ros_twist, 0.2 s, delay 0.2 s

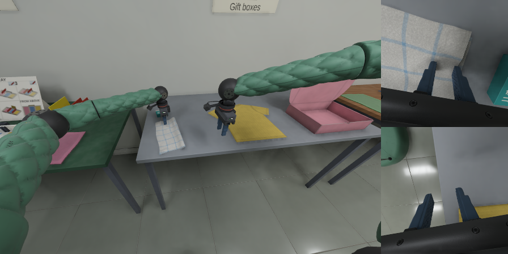R 619 -201 141, 0 0 -100, 99 17 0, 40. L 888 115 18, 0 0 -100, 98 21 0, 29. Base. Camera 150 -8 549, 78 -6 -63, -8 -100 0

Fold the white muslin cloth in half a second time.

right_twist: {linear: {x: 0.000, y: 0.000, z: 0.000}, angular: {x: 0.00, y: 0.00, z: 0.00}}
right_gripper: {position: 0.040}
left_twist: {linear: {x: 0.000, y: -0.002, z: -0.012}, angular: {x: 0.00, y: 0.00, z: 0.00}}
left_gripper: {position: 0.029}
cmd_vel: {linear: {x: 0.000, y: 0.000}, angular: {z: 0.00}}
